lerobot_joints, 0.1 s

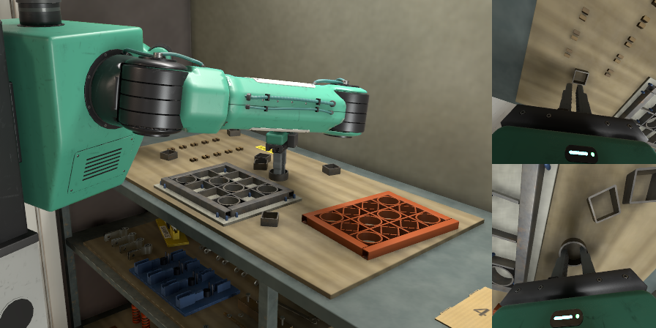R joints 79 28 -91 80 -98 83 -51, 668 -136 889, 0 0 -100, 97 24 0, 24. L joints 91 45 -98 97 -91 82 51, 618 241 964, 1 0 -100, -2 -100 0, 9. Torso joints 659. Base. Camera -596 -895 1422, 78 54 -33, 57 -82 1
{"right_j1.pos": 79.3, "right_j2.pos": 27.6, "right_j3.pos": -90.9, "right_j4.pos": 80.0, "right_j5.pos": -98.3, "right_j6.pos": 82.6, "right_j7.pos": -50.8, "right_grip.pos": 22, "left_j1.pos": 91.3, "left_j2.pos": 44.6, "left_j3.pos": -98.1, "left_j4.pos": 96.6, "left_j5.pos": -90.6, "left_j6.pos": 82.3, "left_j7.pos": 50.9, "left_grip.pos": 8, "t1.pos": 659.0, "forward.pos": 0.0, "left.pos": 0.0, "turn_left.pos": 0.0}

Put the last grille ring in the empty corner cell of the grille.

{"right_j1.pos": 79.3, "right_j2.pos": 27.6, "right_j3.pos": -90.9, "right_j4.pos": 80.0, "right_j5.pos": -98.3, "right_j6.pos": 82.6, "right_j7.pos": -50.8, "right_grip.pos": 24, "left_j1.pos": 91.3, "left_j2.pos": 44.6, "left_j3.pos": -98.1, "left_j4.pos": 96.6, "left_j5.pos": -90.6, "left_j6.pos": 82.3, "left_j7.pos": 50.9, "left_grip.pos": 9, "t1.pos": 659.0, "forward.pos": 0.0, "left.pos": 0.0, "turn_left.pos": 0.0}
